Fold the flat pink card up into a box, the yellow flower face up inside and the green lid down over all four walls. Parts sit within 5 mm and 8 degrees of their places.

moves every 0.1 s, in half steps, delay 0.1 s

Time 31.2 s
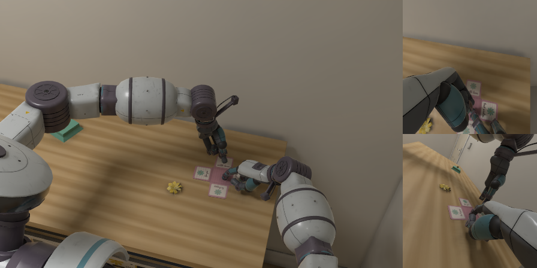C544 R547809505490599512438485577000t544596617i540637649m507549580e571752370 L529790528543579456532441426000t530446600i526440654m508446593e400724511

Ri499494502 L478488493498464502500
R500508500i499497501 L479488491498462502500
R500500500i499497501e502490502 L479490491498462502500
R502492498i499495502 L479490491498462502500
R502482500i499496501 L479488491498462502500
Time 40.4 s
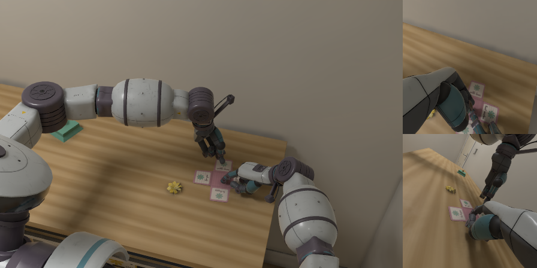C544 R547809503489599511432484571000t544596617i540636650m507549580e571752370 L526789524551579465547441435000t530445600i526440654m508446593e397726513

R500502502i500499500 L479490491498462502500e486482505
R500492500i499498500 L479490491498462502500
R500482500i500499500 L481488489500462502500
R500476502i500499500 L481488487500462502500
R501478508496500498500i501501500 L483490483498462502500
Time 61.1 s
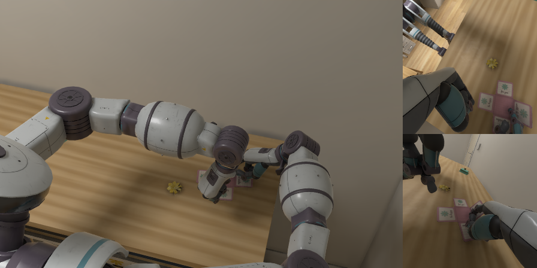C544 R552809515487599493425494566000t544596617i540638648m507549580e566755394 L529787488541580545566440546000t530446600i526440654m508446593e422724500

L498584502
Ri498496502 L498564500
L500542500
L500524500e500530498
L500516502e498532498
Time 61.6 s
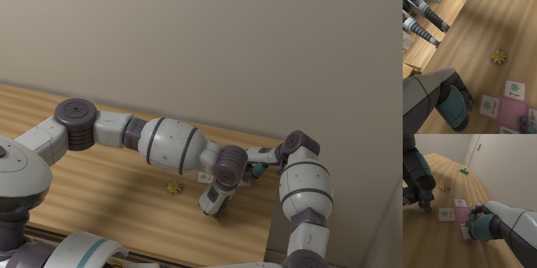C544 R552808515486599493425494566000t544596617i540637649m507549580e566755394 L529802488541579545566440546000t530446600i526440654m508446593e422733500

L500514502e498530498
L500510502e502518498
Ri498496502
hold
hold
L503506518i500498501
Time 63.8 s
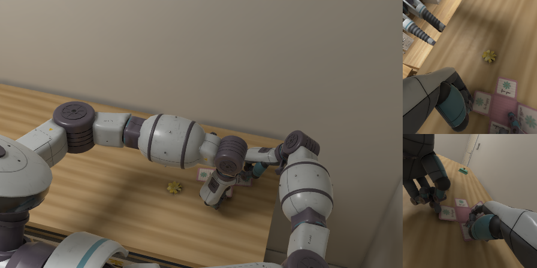C544 R552808515487599494426494567000t544596617i540637650m507549580e566755394 L530798496541579545566440545000t530445600i525434655m508446593e420734500

Ri501493502 L502502508i501508498
hold
Ri501493502
Li501506498
Li501506498
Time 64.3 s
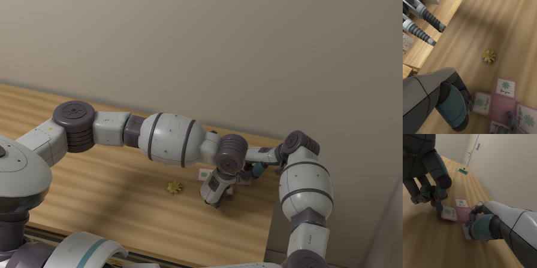C544 R552808515487599494426494567000t544596617i540636650m507549580e566755394 L530798496541579545566440545000t530445600i526439654m508446593e420734500

L501498510i501506498
L501492512
L501486516
L503484520
L503482522
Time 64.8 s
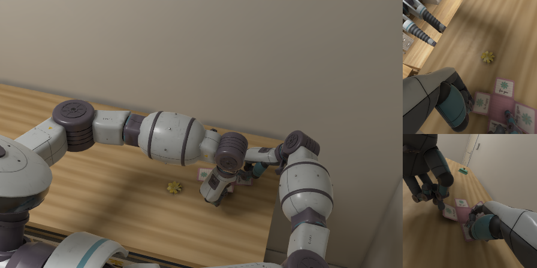C544 R552808515487599494426494567000t544596617i540636650m507549580e566755394 L530795497541579545566440545000t530446600i526441653m508446593e420732501

L503484524
L504486528
L504488528i500503499
L503492524i500502499
L503498514i500501500
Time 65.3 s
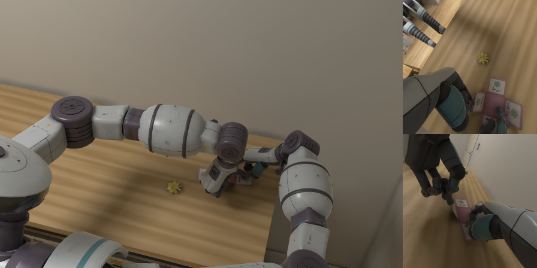C544 R552808515486599494426494567000t544596617i540636650m507549580e566755394 L530791502541579545566440545000t530446600i526443653m508446593e420730501

hold
Li499500500
Li500499500
L502502504
Ri500494502 L503500516i500499500
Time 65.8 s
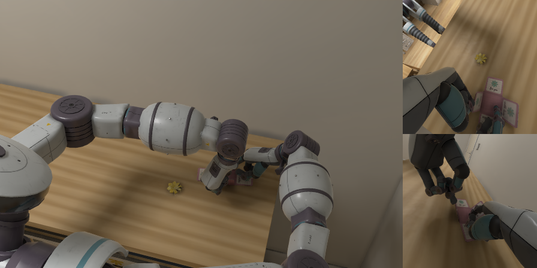C544 R552808515486599494426494567000t544596617i541636650m507549580e566755394 L531790503541579545566440545000t529447600i526442653m508446593e420729501

L502498528i500498500
L502500536
L505504540
L507512542i499497501
Ri500495502 L507518542i499497501
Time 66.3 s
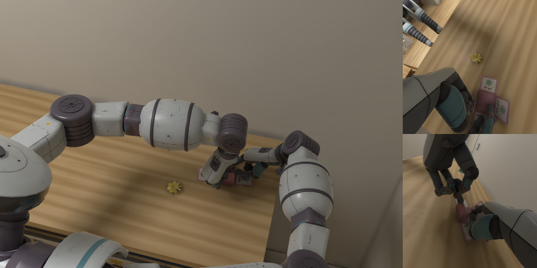C544 R552808515486599494426494567000t544596617i541636650m507549580e566755394 L531790511541579545566440545000t529447600i526441653m508446593e420729501

L504526538
L504524528500502500500
L500502502
Ri499494502 L495476480500502500500
L479468481502516500500
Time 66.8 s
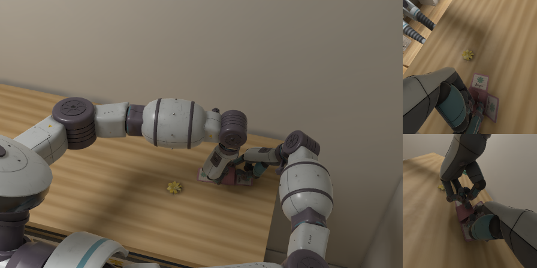C544 R552808515486599493426494567000t544596617i541636650m507549580e566755394 L532793515542579544567440545000t530446600i526439654m508446593e420730501

R500508498 L459472493502530502500i500501500
R500500498 L448480505502540502500
R500490498 L448486509500542502500
R500482498 L451494511500542502500
R502478498i500498501 L453500511500540500500i500501500
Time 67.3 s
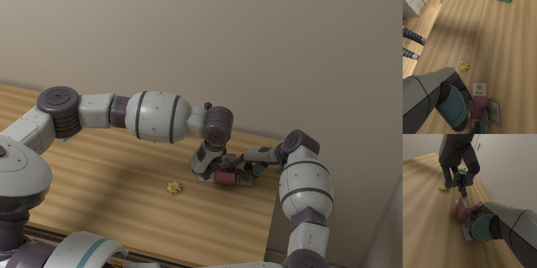C544 R552807515487599493426495567000t544596617i540631651m507549580e567755394 L521787514552579532577440523000t530445600i526440654m508446593e405726509

R506480496504500498500i501504499 L455508515500540500500
R513488491508500498500i501505498 L455516521500542500500i500501500
R523498485514500499500 L457524525500542502500
R533504480520500499500i500502499 L460530527498542502500
R533510478520502499500 L462536528498540500500
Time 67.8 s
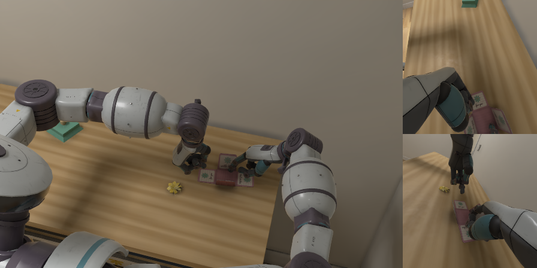C544 R556804512489599502425491566000t544596617i540635650m507549580e568754387 L509791519560579509580441490000t530445600i526441654m508446593e389728515

R525514482516502499500 L462540528500538500500
R513516491 L467548524500532500500
R506520498e502498494 L477554517500524500500
R500518500 L489542511500514500500
R500518500 L496522504
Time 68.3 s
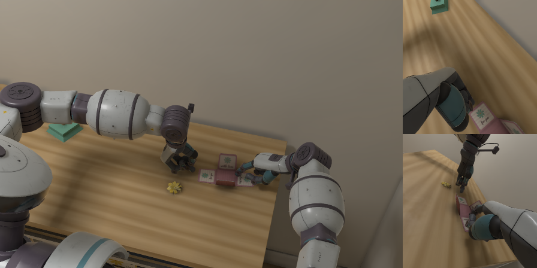C544 R560808510490599509426487566000t544596617i540636650m507549580e569754382 L502802523560579494575441471000t530445600i526440654m508446593e379733518

R500516500 L500506500500500500500i500499500
R502514500 Li500498501
R500512500
Li499497501
R500510500
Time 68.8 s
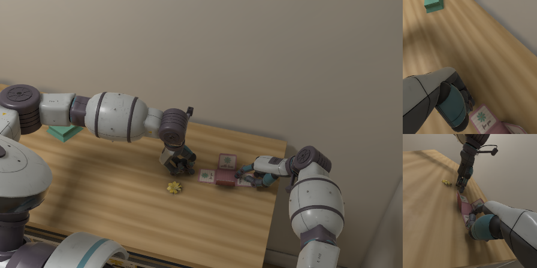C544 R560810510489599510426485566000t544596617i540638649m507549580e569755382 L502803523561579494575441470000t530445600i527443653m508446593e378734518

Ri499498501 Li499498501
Ri499497502 L504502500i500499501
L518504495500502500500i499497501
Ri499496502 L531504488i499495501
Ri500497501 L535504490i499497501
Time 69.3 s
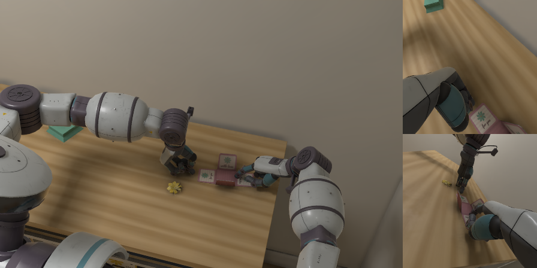C544 R560810510488599510426485566000t544596617i540637650m507549580e569755382 L504803523561579493574440469000t530445600i526443653m508446593e381734517

Ri500498501 L532504494i499498501
Ri500498501 L520504499i499497501
L512504499
Ri500496501 L508500499i499495501
L510494499
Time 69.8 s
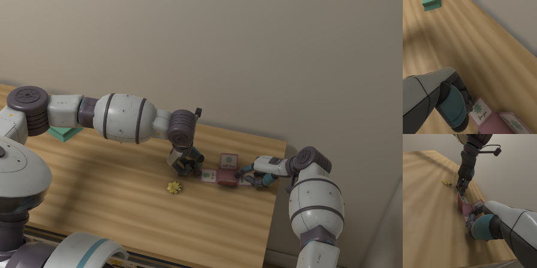C544 R560810510488599510426485566000t544596617i540638649m507549580e569755382 L509802521561579493574441469000t530446600i526441653m508446593e385734516

L512484499i499495501
R500510500i500495501 L514476499i499496501
L514470499
Ri501496501 L516468497
Ri501495502 L520470497i500499500
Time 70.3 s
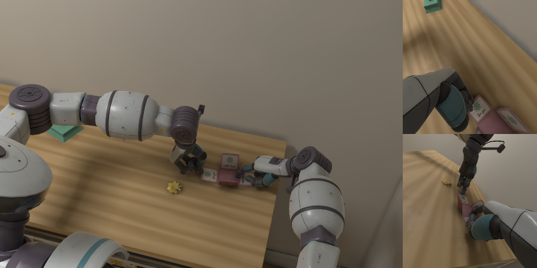C544 R560810510488599510426484566000t544596617i539635649m507549580e569755382 L511797521560579493574441469000t530445600i525437655m508446593e387731516

L526472496i499500500
R498510498498498496500 L532476496i500501500
R500512498 L534480496
Ri501498501 L524488498i500503499
hold
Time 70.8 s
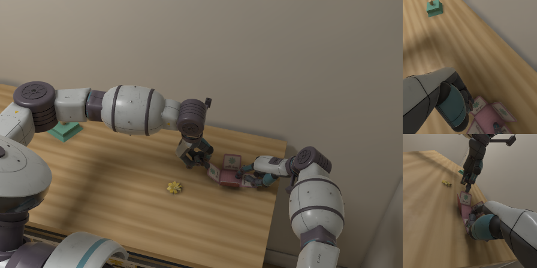C544 R560810510488599511426484565000t544596617i541634650m507549580e569755382 L517790520560579493574441469000t530445600i525438654m508446593e393728514

Ri500498501 Li500502499
Ri500499501 Li500502499
hold
Li500499501
hold
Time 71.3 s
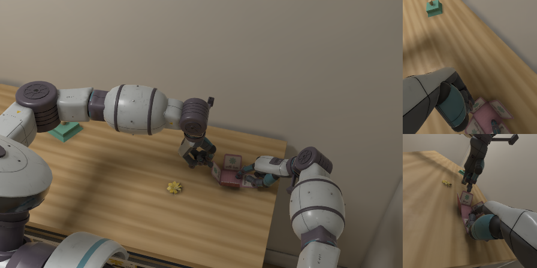C544 R560810510488599511426484565000t544596617i541635650m507549580e569755381 L518790520561579493574441469000t530445600i526441653m508446593e393728514

Ri499499500
Li500501500
Ri499500500
Li500502499
hold
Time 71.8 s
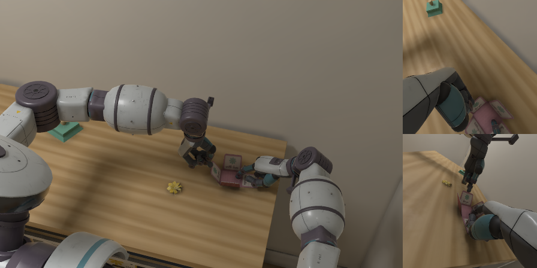C544 R560810510488599511426484565000t544596617i540635650m507549580e569755382 L518790520561579493574441469000t530446600i526440654m508446593e393728514

hold
Ri500500501 Li500500499
hold
L504502502500502500500i500499500
R496512502i500501499 L510502501500504500500
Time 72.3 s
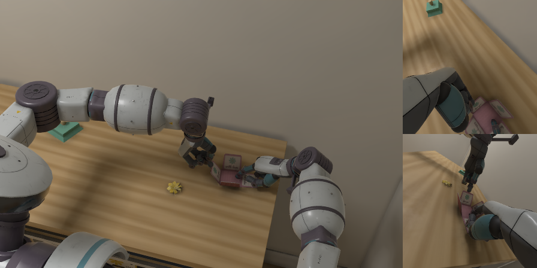C544 R560809510488599511426484565000t544596617i540636650m507549580e569755382 L518790520561579493574441469000t529446600i526441653m508446593e393728514

Ri500502499 L518500501500504500500
Ri500501499 L524500498i499498500
Ri500499500 L530500498
L536502496
R498506500 L530504496i499497501
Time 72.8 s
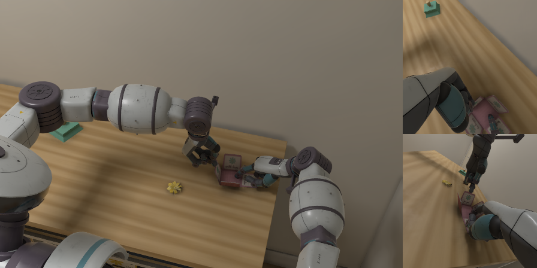C544 R560810510488599510426484565000t544596617i540637649m507549580e569756382 L522789520561579492574441467000t529447600i526442653m508446593e399727512

R500498500 L516508499
R500492500 Li499496501
R498486500i500498501 Li499498501
R502486498 L500498500i500499500
R512488493500504498500i501500500 Li500501500
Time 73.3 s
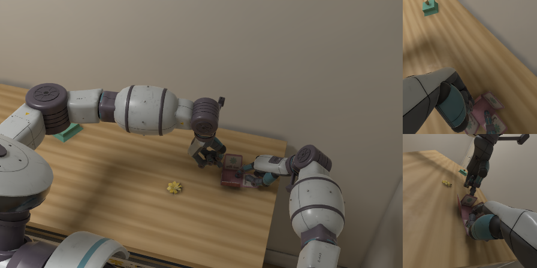C544 R560808510489599509426486565000t544596617i540636650m507549580e569754382 L525790520560579492574441468000t530446600i526439654m508446593e400727511

R517496489i500501500 Li500501500
R519502487500506500500
R513510489
R508516494
R502518498
